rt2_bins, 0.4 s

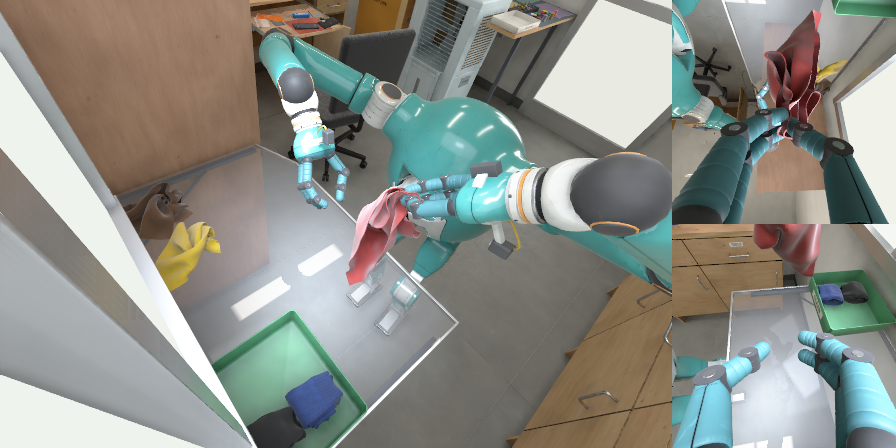R 453 -74 1073, 18 72 -67, 98 -19 6, 31, tips 0 -24 146, 12 23 147, -12 23 147. L 474 105 1239, 0 -74 -67, 100 -5 6, 0, tips 0 7 146, 12 -4 147, -12 -3 148. Base. Camera 814 227 1574, -50 -38 -78, -71 69 12

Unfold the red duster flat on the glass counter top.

0 128 128 128 128 128 128 193 128 128 128 128 128 128 128 128 128 128 128 128 128 128 128 255 128 128 128 128 128 128 128 128 128 128 128 128
